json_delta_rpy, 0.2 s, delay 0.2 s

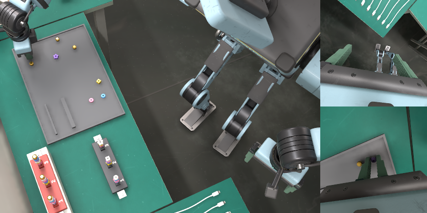R 523 -548 820, 0 0 -100, -57 -82 0, 16. L 426 284 1056, 0 0 -100, 0 -100 0, 110. Base. Camera 833 216 2099, -32 -22 -92, -64 76 4

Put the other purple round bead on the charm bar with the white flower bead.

{"right": {"position": {"x": 0.0, "y": 0.0, "z": 2.0}, "grip": 0.09}}
